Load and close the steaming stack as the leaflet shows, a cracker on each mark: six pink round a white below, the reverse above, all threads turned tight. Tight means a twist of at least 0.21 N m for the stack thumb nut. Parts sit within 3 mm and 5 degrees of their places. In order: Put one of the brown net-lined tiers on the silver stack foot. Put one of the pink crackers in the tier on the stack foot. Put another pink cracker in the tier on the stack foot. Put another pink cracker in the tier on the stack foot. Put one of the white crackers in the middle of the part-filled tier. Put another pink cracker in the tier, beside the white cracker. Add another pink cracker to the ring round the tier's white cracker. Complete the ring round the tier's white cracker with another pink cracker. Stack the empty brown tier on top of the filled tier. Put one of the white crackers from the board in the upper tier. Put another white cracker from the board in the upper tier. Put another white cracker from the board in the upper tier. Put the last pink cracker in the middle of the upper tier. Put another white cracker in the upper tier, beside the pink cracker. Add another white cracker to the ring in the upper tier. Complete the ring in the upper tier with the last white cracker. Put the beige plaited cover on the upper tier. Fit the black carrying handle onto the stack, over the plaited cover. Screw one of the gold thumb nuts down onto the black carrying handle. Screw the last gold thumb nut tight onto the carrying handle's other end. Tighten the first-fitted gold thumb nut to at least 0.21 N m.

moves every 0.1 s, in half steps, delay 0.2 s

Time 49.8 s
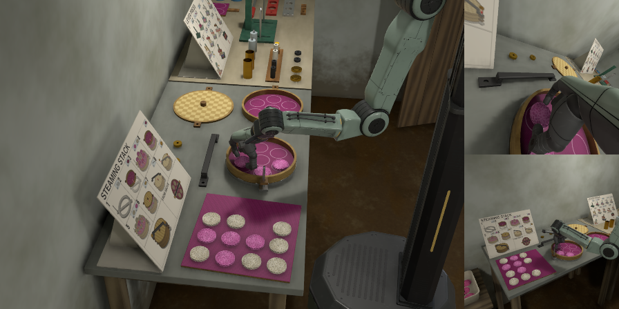C537 R509797631500600501448500585031t521522632i522590633m508553576r487551568e610752631

R500512500
R500520500
R500520500
R500514500t500505499i500496499r500501500
Rt500502500i500499500
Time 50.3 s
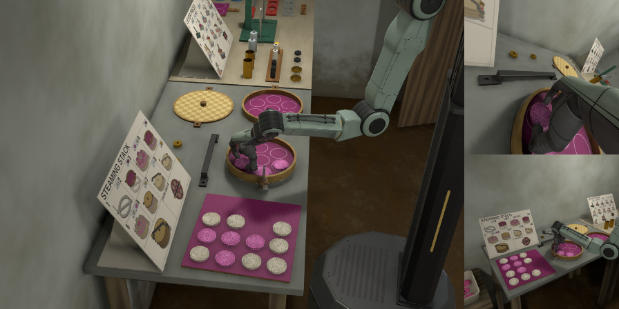C537 R508800631500600501447500585031t521522632i522590633m508553576r487551568e610752631

R500498500t500500501i500500501r500499500
R500494500t500499502i500500502r500499500
R500492500t498499502i500500502
R500494500t497499503i500501503
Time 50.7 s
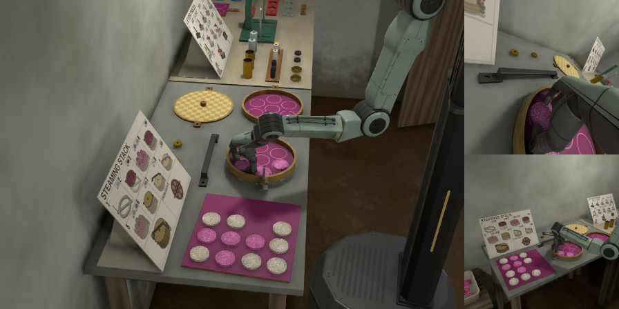C537 R509801631500600501447500585032t521521632i521592634m508553576r487551568e610752631

Rt499499503i499502504
Rm500499506r500499505
Rt501498502i499501501m500500507r500498507
R500496500t500498502i499502501m500500507r500499507
